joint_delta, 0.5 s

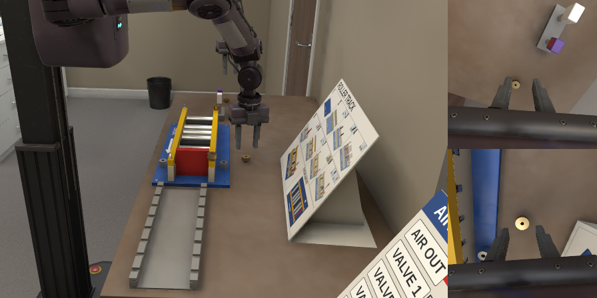R joints 96 0 -128 78 -53 13 -113, 486 8 47, 0 0 -100, 97 24 0, 42. L joints 114 77 -127 90 -76 5 -150, 434 491 143, 0 0 -100, -95 -32 0, 31. Torso joints 832. Base. Camera 415 -1182 573, 0 91 -42, 100 1 3

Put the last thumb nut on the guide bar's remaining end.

R465496505472497481481500 L510502504502486501500500 T492 B500500500
